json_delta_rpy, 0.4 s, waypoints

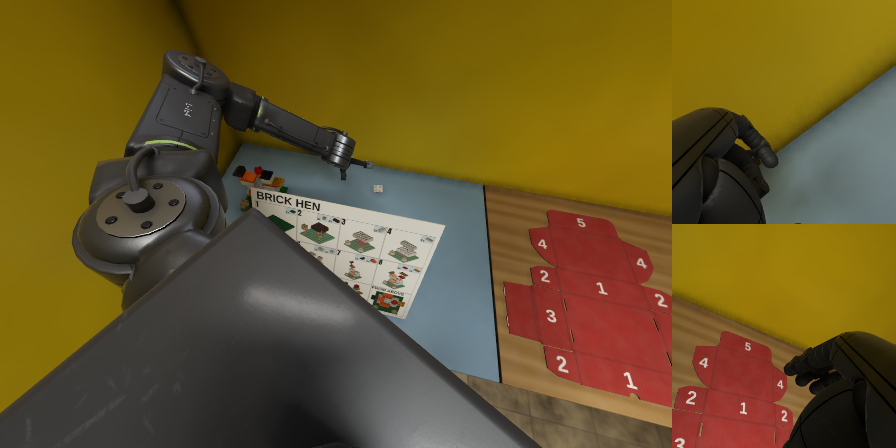R 462 -333 1290, 0 0 -100, 100 0 0, 81, tips 13 -10 103, 18 89 104, 3 90 105, -11 90 102, -24 88 86. L 511 351 943, 1 0 -100, -83 -56 -1, 29, tips 13 -11 90, 13 -68 91, 5 -37 63, -8 -34 56, -18 -32 50. Base. Head 40 61. Camera 103 42 1518, 36 31 -88, 65 -76 0

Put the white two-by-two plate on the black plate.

{"right": {"position": {"x": -0.4, "y": -0.2, "z": 0.1}}, "left": {"position": {"x": 77.6, "y": -91.2, "z": -75.6}, "rotation": {"roll": -0.3, "pitch": 0.4, "yaw": 3.9}, "thumb": {"thumb_x": -0.1, "thumb_y": 0.2, "thumb_z": -0.3}, "index": {"index_x": -0.1, "index_y": 0.4, "index_z": 0.1}, "middle": {"middle_x": 0.0, "middle_y": -0.1, "middle_z": 0.0}, "ring": {"ring_x": 0.0, "ring_y": 0.0, "ring_z": 0.3}, "little": {"little_x": 0.2, "little_y": 0.1, "little_z": -0.1}}, "base": {"forward": -0.1, "left": -0.1, "turn_left": 0.0}, "head": {"pan": -0.1, "tilt": 0.0}}
